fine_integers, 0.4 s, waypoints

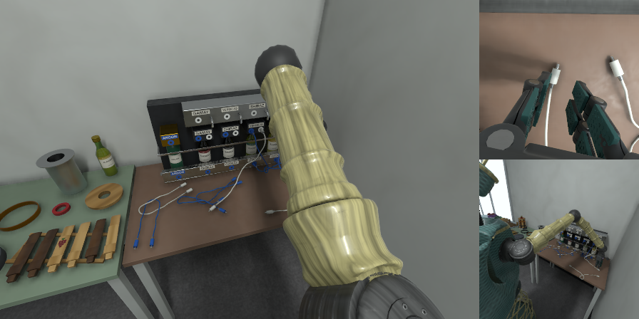R 499 -890 71, -6 -7 -100, -74 68 0, 34. Base. Head -42 37. Camera 115 -60 761, 59 -53 -60, -67 -74 0
49944,-88976,7075,12313,-27977,551,3382,0,0,0,-7344,6458

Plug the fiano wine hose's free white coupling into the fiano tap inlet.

51355,-88902,4322,12351,-28056,487,3382,3,0,3,-7317,6459
